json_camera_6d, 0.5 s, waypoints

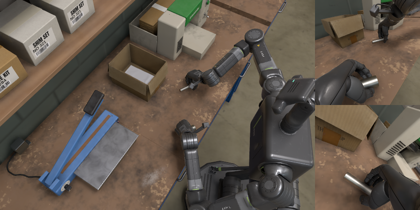R 191 -116 1586, -6 48 88, -51 -77 39, 34, tips 14 19 125, 21 69 126, 4 68 126, -13 70 122, -27 74 110. L 169 126 1431, 38 26 89, 54 72 -44, 25, tips 15 -25 124, 24 -66 126, 6 -66 125, -10 -42 56, -22 -41 51. Camera 1294, 2 -53 -85
{"right": {"position": [0.191, -0.116, 1.586], "rotation": [-0.861, 0.420, -0.288, -0.506, -0.770, 0.388], "gripper": 0.034, "thumb": [0.014, 0.019, 0.125], "index": [0.021, 0.069, 0.126], "middle": [0.004, 0.068, 0.126], "ring": [-0.013, 0.070, 0.122], "little": [-0.027, 0.074, 0.110]}, "left": {"position": [0.169, 0.126, 1.431], "rotation": [0.753, -0.644, -0.134, 0.539, 0.721, -0.436], "gripper": 0.025, "thumb": [0.015, -0.025, 0.124], "index": [0.024, -0.066, 0.126], "middle": [0.006, -0.066, 0.125], "ring": [-0.010, -0.042, 0.056], "little": [-0.022, -0.041, 0.051]}}

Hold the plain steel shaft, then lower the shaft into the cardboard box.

{"right": {"position": [0.191, -0.116, 1.589], "rotation": [-0.862, 0.421, -0.283, -0.504, -0.774, 0.384], "gripper": 0.015, "thumb": [0.015, 0.030, 0.125], "index": [0.021, 0.059, 0.126], "middle": [0.004, 0.059, 0.126], "ring": [-0.013, 0.060, 0.122], "little": [-0.027, 0.067, 0.110]}, "left": {"position": [0.169, 0.126, 1.432], "rotation": [0.752, -0.645, -0.134, 0.539, 0.720, -0.437], "gripper": 0.011, "thumb": [0.018, -0.050, 0.116], "index": [0.022, -0.051, 0.121], "middle": [0.005, -0.055, 0.121], "ring": [-0.010, -0.041, 0.057], "little": [-0.021, -0.041, 0.052]}}
